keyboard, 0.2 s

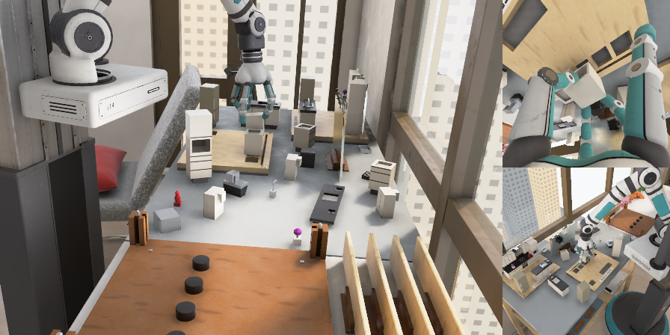R 27 404 1437, 9 99 -9, 99 -10 -7, 53, tips 0 -34 147, 100 -32 140, 21 28 147, -21 28 146, -90 -29 145. Base. Camera 518, 1 37 93, 100 -4 0

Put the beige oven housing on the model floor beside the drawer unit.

> f10 s1 x15
